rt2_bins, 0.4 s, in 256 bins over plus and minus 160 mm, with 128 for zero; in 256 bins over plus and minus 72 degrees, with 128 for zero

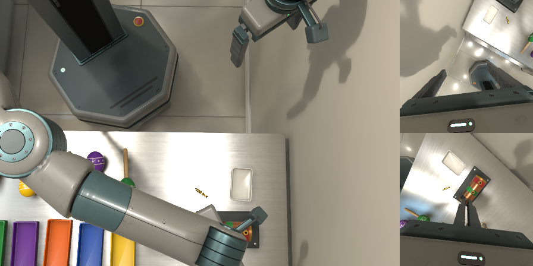R 805 -39 119, 0 1 -100, 99 -14 0, 7. L 544 260 280, 0 0 -100, 0 -100 0, 128. Camera 717 -18 963, -14 10 -99, 57 82 0

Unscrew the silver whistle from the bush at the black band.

0 128 128 128 127 128 212 255 128 128 128 128 128 128 0
